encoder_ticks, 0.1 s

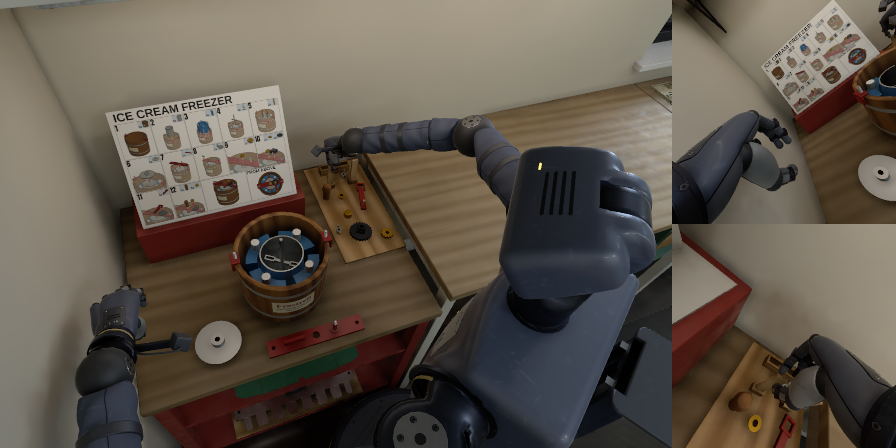R joints 80 42 -108 61 51 -46 76, 703 -398 111, 5 -3 -100, 86 -50 6, 7, tips 15 31 124, 16 62 125, 7 44 74, -10 40 66, -21 39 59. L joints 80 75 -85 103 92 -29 -7, 590 314 296, 29 -18 -94, -80 49 -34, 32, tips 14 -24 124, 24 -70 125, 6 -71 125, -10 -40 66, -21 -39 60. Torso joints 723. Base. Camera 105 395 1063, 36 -51 -78, -77 -64 6
2955,2521,823,2745,2631,1530,2915,7,15,31,124,16,62,125,7,44,74,-10,40,66,-21,39,59,2958,2901,1081,3218,3098,1716,1967,32,14,-24,124,24,-70,125,6,-71,125,-10,-40,66,-21,-39,60,723,0,0,2048

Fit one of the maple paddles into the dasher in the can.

2955,2521,823,2746,2631,1530,2915,3,15,34,124,16,59,125,7,44,74,-10,40,66,-21,39,59,2958,2901,1081,3217,3098,1716,1967,32,15,-24,124,24,-71,125,6,-71,125,-10,-40,66,-22,-39,59,723,0,0,2048
